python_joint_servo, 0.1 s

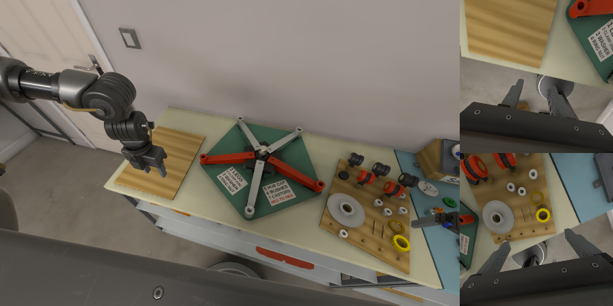R joints 16 96 -32 120 -64 -4 141, 334 -540 185, 13 6 -99, -40 -91 -11, 110. L joints 104 48 -116 131 -73 -3 -16, 399 310 203, 0 0 -100, -12 -99 0, 51. Torso joints 842. Base. Head 9 52. Camera 124 12 711, 61 10 -79, 16 -99 0
right.servo_j([0.275, 1.679, -0.565, 2.100, -1.123, -0.062, 2.459])
right.gripper.move(0.110)
left.servo_j([1.813, 0.838, -2.019, 2.282, -1.269, -0.045, -0.287])
left.gripper.move(0.051)
torso.move(0.842)
base.move(0.000, 0.000, 0.000)
head.move(0.161, 0.907)

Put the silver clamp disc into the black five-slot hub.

right.servo_j([0.340, 1.569, -0.616, 2.071, -1.166, -0.061, 2.440])
left.servo_j([1.814, 0.838, -2.018, 2.282, -1.270, -0.044, -0.287])
